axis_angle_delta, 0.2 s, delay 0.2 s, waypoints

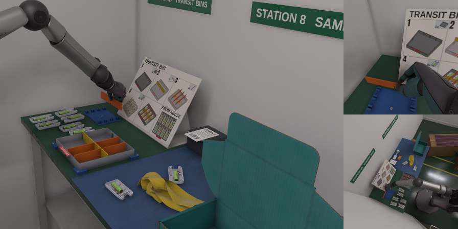R 767 237 93, 4 58 -82, 100 -8 0, 0, tips 15 41 125, 16 55 126, 7 44 68, -10 41 60, -21 40 55. Base. Camera 36 -1185 651, 56 74 -37, 81 -59 5

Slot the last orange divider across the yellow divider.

position: -1.7 -1.5 0.8; rotation: -0.47 -0.88 -0.01 0.5; thumb: 0.1 0.6 -0.2; index: 0.1 -0.6 -0.2; middle: 0.0 0.0 0.0; ring: 0.0 0.0 0.0; little: 0.1 -0.1 0.1
base: 0.0 0.0 0.0
